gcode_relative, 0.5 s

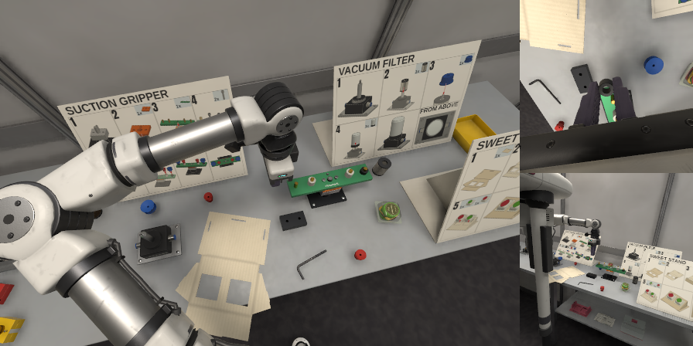R 611 -129 160, -1 1 -100, 100 0 -1, 19. Base. Camera 354 -57 655, 49 -7 -87, -21 -98 -4

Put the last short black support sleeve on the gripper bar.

G91 G1 X-4.3 Y-55.0 Z-20.6 A0.0 B0.0 C0.0 S0.0
